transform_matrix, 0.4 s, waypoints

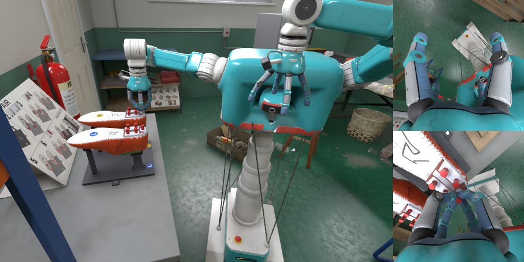R 199 -520 196, 0 -2 -100, -41 91 -2, 5, tips 0 -9 122, 10 0 123, 0 9 123, -9 0 122. L 350 -55 327, 0 0 -100, 0 -100 0, 126, tips 0 73 123, 73 0 123, 0 -73 123, -73 0 123. Base. Camera 911 -198 535, -85 -12 -51, -16 99 2
right matrix: -0.913 -0.408 0.001 0.199 -0.408 0.913 -0.019 -0.520 0.006 -0.018 -1.000 0.196; gripper: 0.005; thumb: 0.000 -0.009 0.122; index: 0.010 0.000 0.123; middle: 0.000 0.009 0.123; ring: -0.009 0.000 0.122
left matrix: 1.000 0.000 -0.001 0.350 0.000 -1.000 -0.001 -0.055 -0.001 0.001 -1.000 0.327; gripper: 0.126; thumb: 0.000 0.073 0.123; index: 0.073 0.000 0.123; middle: 0.000 -0.073 0.123; ring: -0.073 0.000 0.123
base: 0.000 0.000 0.000

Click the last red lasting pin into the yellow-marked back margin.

right matrix: -0.913 -0.408 0.000 0.198 -0.408 0.913 -0.018 -0.520 0.007 -0.016 -1.000 0.183; gripper: 0.000; thumb: 0.000 0.005 0.113; index: -0.013 0.000 0.108; middle: 0.001 -0.013 0.108; ring: 0.012 0.000 0.108
left matrix: 1.000 0.000 -0.001 0.350 0.000 -1.000 0.000 -0.056 -0.001 0.000 -1.000 0.326
